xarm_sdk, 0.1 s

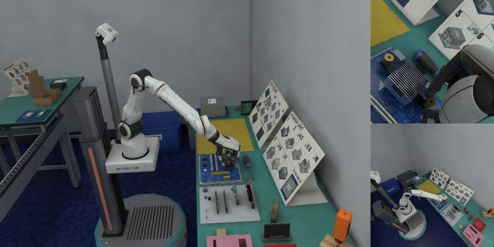R 609 -266 50, 0 -1 -100, 96 28 -1, 9, tips 19 45 177, 26 87 178, 9 64 99, -14 59 88, -31 58 79. Base. Camera 514 -1717 1048, -7 89 -46, 100 3 -9
arm.set_servo_cartesian([609.4, -266.0, 50.5, -179.7, 0.5, 106.5])
arm.set_gripper_position(54)
arm.move_thumb(18.9, 45.1, 176.6)
arm.move_index(25.8, 86.5, 178.2)
arm.move_middle(9.1, 63.6, 99.0)
arm.move_ring(-14.3, 59.4, 87.9)
arm.move_little(-31.1, 58.0, 79.1)
base.move(0.0, 0.0, 0.0)

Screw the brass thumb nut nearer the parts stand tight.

arm.set_servo_cartesian([609.6, -265.9, 50.7, -179.6, 0.5, 106.5])
arm.set_gripper_position(0)
arm.move_thumb(4.9, 53.1, 176.6)
arm.move_index(38.8, 79.5, 178.2)
arm.move_middle(9.1, 63.4, 98.9)
arm.move_ring(-14.3, 59.4, 88.1)
arm.move_little(-30.5, 58.1, 78.6)
base.move(0.0, 0.1, 0.0)
